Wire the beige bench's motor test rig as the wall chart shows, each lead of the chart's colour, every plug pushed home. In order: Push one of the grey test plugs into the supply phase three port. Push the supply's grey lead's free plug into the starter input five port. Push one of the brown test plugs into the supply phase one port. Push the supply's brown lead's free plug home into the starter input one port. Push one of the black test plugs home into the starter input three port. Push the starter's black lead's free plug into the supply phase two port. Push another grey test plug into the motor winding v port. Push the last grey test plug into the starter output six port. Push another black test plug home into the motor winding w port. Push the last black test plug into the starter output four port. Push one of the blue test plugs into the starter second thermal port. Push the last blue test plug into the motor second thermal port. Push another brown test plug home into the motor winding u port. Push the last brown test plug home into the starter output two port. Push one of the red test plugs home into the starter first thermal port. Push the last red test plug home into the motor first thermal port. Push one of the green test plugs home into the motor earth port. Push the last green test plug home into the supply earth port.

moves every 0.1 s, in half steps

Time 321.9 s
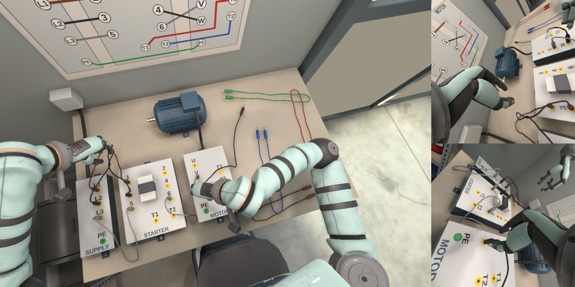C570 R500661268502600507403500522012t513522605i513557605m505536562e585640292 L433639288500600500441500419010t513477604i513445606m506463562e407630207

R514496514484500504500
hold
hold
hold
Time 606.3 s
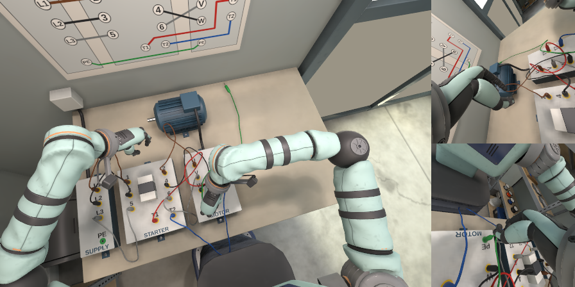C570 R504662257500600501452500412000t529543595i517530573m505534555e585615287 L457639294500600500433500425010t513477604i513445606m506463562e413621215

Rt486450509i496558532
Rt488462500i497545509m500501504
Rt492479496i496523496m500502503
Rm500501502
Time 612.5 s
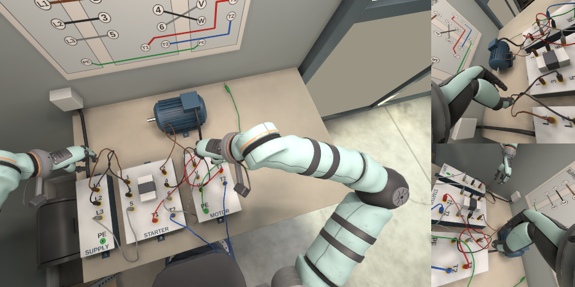C570 R502632285501600499408501539010t513523604i513555606m505537562e593608263 L418650284501600498433499425010t513477604i513445606m506463562e373632207

R504492488e497518510
hold
hold
R499500503 L500500500500500500500
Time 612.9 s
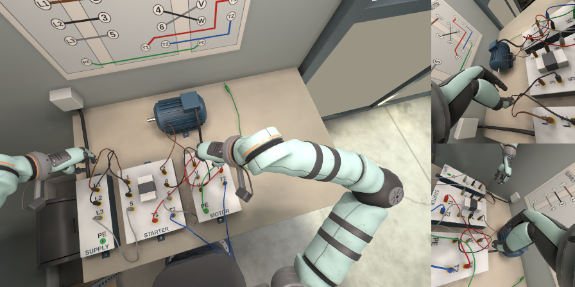C570 R502631283500600500408500539010t513523604i513555606m505537562e593610264 L419648283500600500434500425010t513477604i513445606m506463562e373632206

R500500504 L500498500
R506506515 L502484488
R511514528 L504468472
R516522543498510501500 L506456461500498500500
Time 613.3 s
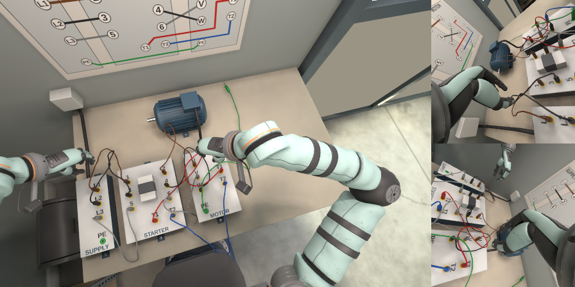C570 R503633287500600500408500539010t513523604i513555606m505537562e593611265 L419645281500600500434500425010t513477604i513445606m506463562e372630205

R518528553494520502500 L507444454500494500500
R521532563493532505500 L508432445500490500500
R524534568492544507500 L508422436500486500500
R524536570490552508500 L508424436499490498500
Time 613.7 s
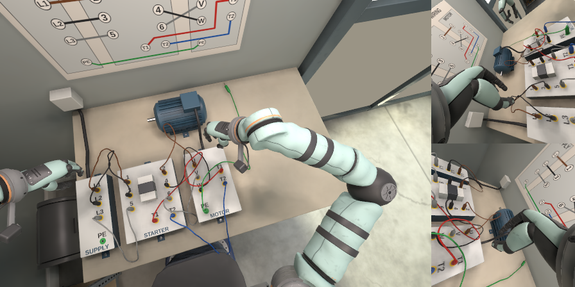C570 R507640301496600494419500559010t513523604i513555606m505537562e595615265 L420631269500600501439500420010t513477604i513445606m506463562e371621197

R525536572491554510500 L507434443499494498500
R524536570492554512500 L505460465
R524534568492556512500 L502484488498500501500
R523534566493556514500
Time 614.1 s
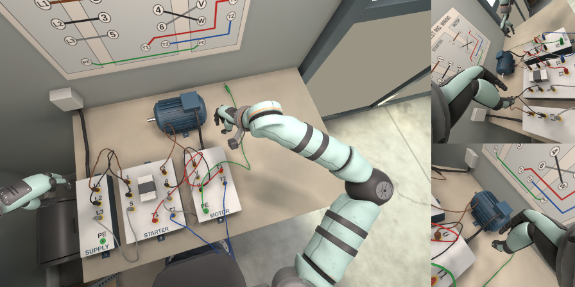C570 R512648317485598490450501587010t513523604i513555606m505537562e595618266 L421622261500600500442500419010t513477604i513445606m506463562e371616192

R522534564495556515500
R521532563498556516500 L501498497
R522532560500556515500
R522532560502556514500
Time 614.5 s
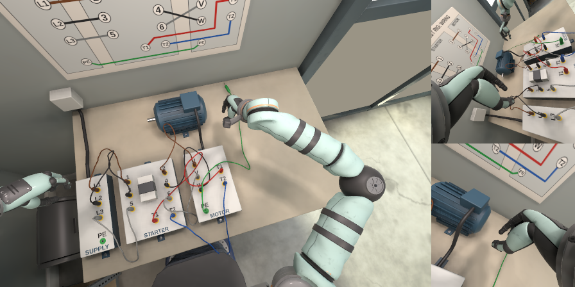C570 R516657332470595496490501600010t513523604i513555606m505537562e594621268 L421622262500600500441500419010t513477604i513445606m506463562e371616193

R521532561502558516500
R521532561504558516500
R521532561506556515500e470516521
R519532562508556514500e462518524
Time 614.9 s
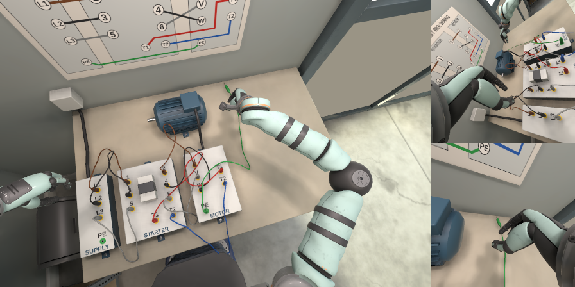C570 R521664346461591512532501595010t513523604i513555606m505537562e589625271 L421622262500600500441500419010t513477604i513445606m506463562e371616193

R519532562510556513500e455522527
R519534563512556513500e450526527
R520534565512556513500e440530529
R518536566511552511500e432534528
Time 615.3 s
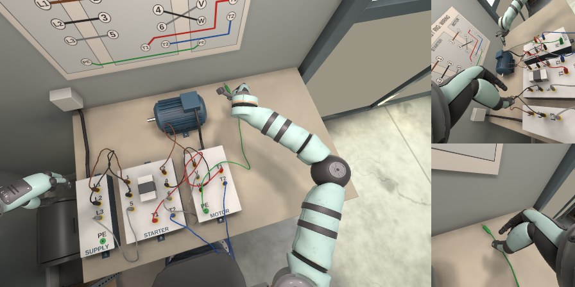C570 R525672362462586535568501573010t513523604i513555606m505537562e579630276 L421622262500600500441500419010t513477604i513445606m506463562e371616193

R516536565512550508500e422536525
R507540553513542505500
R498542538510532504500
R494540526508518503500
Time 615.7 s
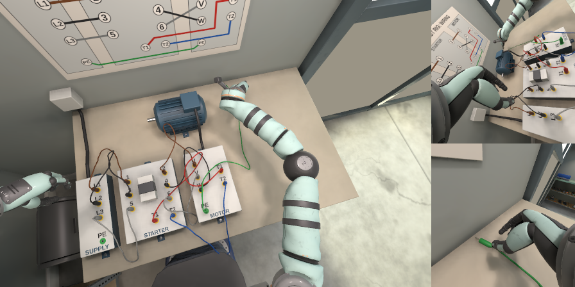C570 R527682375471581551587501549010t513523604i513555606m505537562e564637281 L421622262500600500441500419010t513477604i513445606m506463562e371616193

R492538516
R494522507
hold
hold
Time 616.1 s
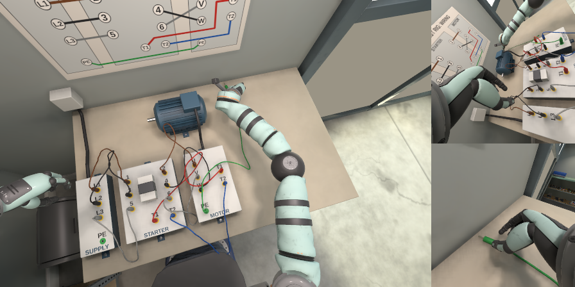C570 R526688377472580553589500546010t513523604i513555606m505537562e559642281 L421622262500600500441500419010t513477604i513445606m506463562e371616192

hold
hold
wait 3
R498496496
hold
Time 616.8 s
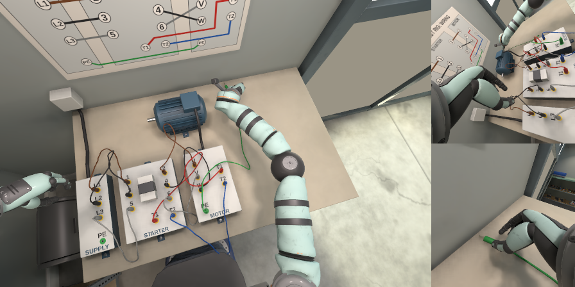C570 R526688377472580553589500546010t513523604i513555606m505537562e559642281 L421622262500600500441500419010t513477604i513445606m506463562e371616193

hold
R503496497
R503498497
R500506500
R499514503
R500516504
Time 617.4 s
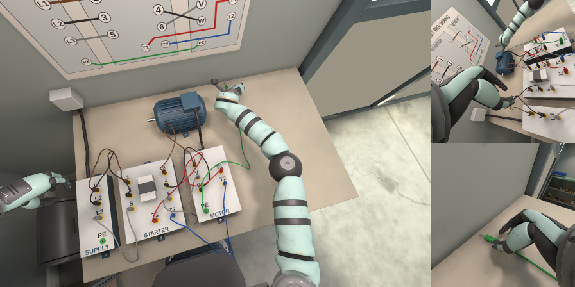C570 R525690378472580553589500546010t513523604i513555606m505537562e557643281 L421622262500600500441500419010t513477604i513445606m506463562e371616193

R499514503
R498512501
R500508500
R502504499
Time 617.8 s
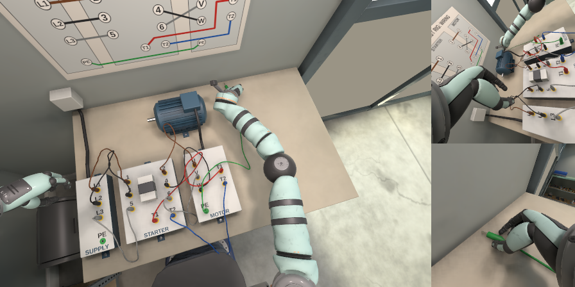C570 R525693379472580553589500546010t513523604i513555605m505537562e554645281 L421622262500600500441500419010t513477604i513445606m506463562e371616193

R501500497t499500500
hold
Rt499502500i500498500
Rt499504500i500495500
